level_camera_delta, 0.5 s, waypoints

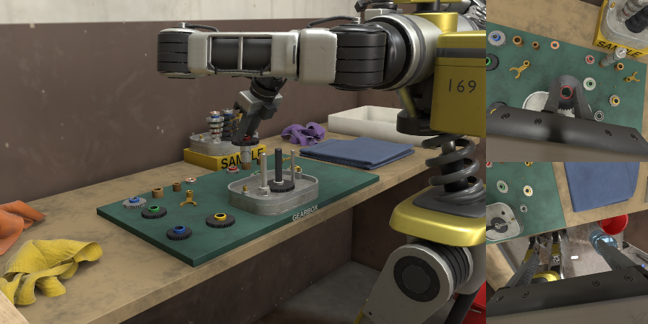R 363 89 1241, 0 100 0, 72 0 70, 110. L -2 258 1132, -35 86 36, 71 0 70, 24. Base. Camera 1228, -1 28 96, 100 3 0

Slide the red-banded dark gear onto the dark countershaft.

R500500500 L573485433500500500476 B500500500
